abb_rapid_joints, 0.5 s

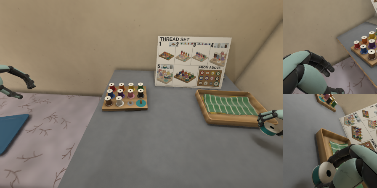R joints 113 123 -114 105 146 -57 -39, 429 -480 85, 0 -1 -100, 76 64 -1, 37, tips 13 13 104, 18 63 105, 3 62 105. L joints 67 122 -43 115 135 -57 43, 477 366 231, 0 -33 -94, -100 -3 1, 36, tips 13 -15 104, 18 -64 105, 3 -64 105. Torso joints 142. Base. Head 0 28. Camera 222 0 455, 73 0 -69, 0 -100 0
T_ROB_R: MoveAbsJ [113.1,122.7,-113.6,104.8,146.3,-57.2,-39.1], vmax, fine, tool0;
T_ROB_R: g_MoveTo 37.4;
T_ROB_R: Set_thumb [12.9,12.7,104.4];
T_ROB_R: Set_index [18.1,62.8,105.3];
T_ROB_R: Set_middle [3.1,62.5,104.9];
T_ROB_L: MoveAbsJ [66.5,121.8,-42.8,115.4,134.7,-57.0,43.3], vmax, fine, tool0;
T_ROB_L: g_MoveTo 36.2;
T_ROB_L: Set_thumb [12.8,-14.8,104.5];
T_ROB_L: Set_index [18.2,-63.6,105.2];
T_ROB_L: Set_middle [3.2,-63.7,105.3];
Set_torso [142.5];
Set_base [0.0,0.0,0.0];
Set_head [0.0,28.0];

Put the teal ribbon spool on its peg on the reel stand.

T_ROB_R: MoveAbsJ [110.1,115.8,-106.8,117.0,131.8,-47.7,-20.8], vmax, fine, tool0;
T_ROB_R: g_MoveTo 22.6;
T_ROB_R: Set_thumb [13.8,26.4,102.3];
T_ROB_R: Set_index [16.9,53.8,104.1];
T_ROB_R: Set_middle [3.4,59.1,104.1];
T_ROB_L: MoveAbsJ [66.6,121.8,-42.8,115.4,134.7,-57.0,43.2], vmax, fine, tool0;
T_ROB_L: g_MoveTo 36.8;
T_ROB_L: Set_thumb [13.0,-15.5,104.5];
T_ROB_L: Set_middle [3.3,-64.4,105.4];
Set_base [0.1,0.0,0.0];
